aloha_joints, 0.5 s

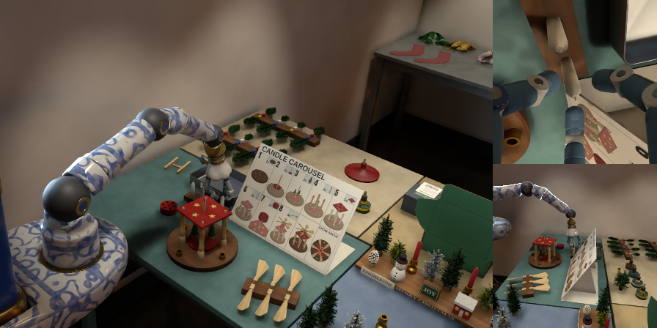R joints -10 71 -7 52 -1 49 47, 715 44 822, 15 -12 -98, 77 -61 19, 31, tips 0 -22 147, 21 13 147, -21 12 147. Torso joints 580. Base. Camera -565 -992 1937, 69 51 -51, 63 -77 9
[-0.174, 1.244, -0.129, 0.910, -0.020, 0.855, 0.821, 0.22, 0.000, -0.022, 0.147, 0.021, 0.013, 0.147, -0.021, 0.012, 0.147, 0.580, 0.000, 0.000, 0.000]

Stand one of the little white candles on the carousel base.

[-0.173, 1.272, -0.129, 0.898, -0.019, 0.838, 0.823, 0.09, 0.000, -0.011, 0.147, 0.013, 0.008, 0.147, -0.014, 0.008, 0.147, 0.581, 0.000, 0.000, 0.000]
